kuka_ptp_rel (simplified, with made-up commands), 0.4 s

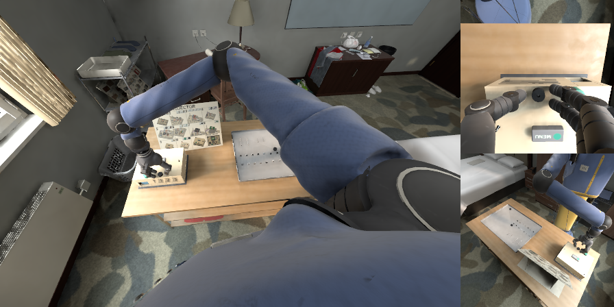R joints 88 8 -108 98 -72 -4 113, 662 129 920, 0 0 -100, 39 92 0, 42, tips 0 -32 176, 15 31 177, -15 34 178. Torso joints 837. Base. Head -26 53. Camera 126 -35 1645, 54 -26 -80, -43 -90 0

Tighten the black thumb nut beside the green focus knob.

PTP_REL {A1 0.02, A2 0.00, A3 0.00, A4 0.06, A5 0.00, A6 -0.02, A7 0.06}
GRIP(35.2)
SET_thumb({thumb_x 0.0, thumb_y 3.7, thumb_z 0.2})
SET_index({index_x 0.0, index_y -5.3, index_z 0.3})
SET_middle({middle_x 0.0, middle_y -4.7, middle_z -0.6})
